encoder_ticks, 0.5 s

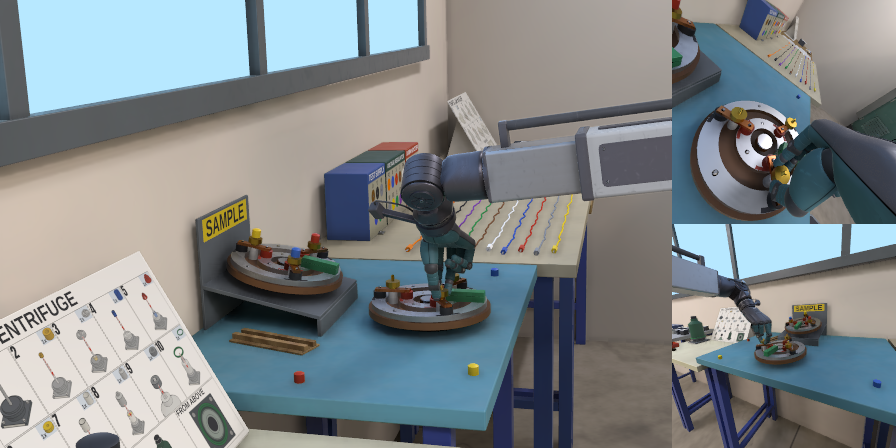R joints 2 83 113 -36 -88 101, 636 -132 924, 2 1 -100, -17 -98 -1, 15, tips 14 30 122, 23 58 122, 6 62 123, -8 29 64, -17 31 56. Torso joints 700. Base. Camera 368 1379 1369, 28 -94 -21, -96 -27 -4
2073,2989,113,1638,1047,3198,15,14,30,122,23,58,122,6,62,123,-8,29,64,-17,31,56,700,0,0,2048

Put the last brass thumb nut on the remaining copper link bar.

2112,2999,199,1799,762,3663,0,17,46,116,22,52,120,6,51,119,-8,29,63,-16,31,57,700,0,0,2048
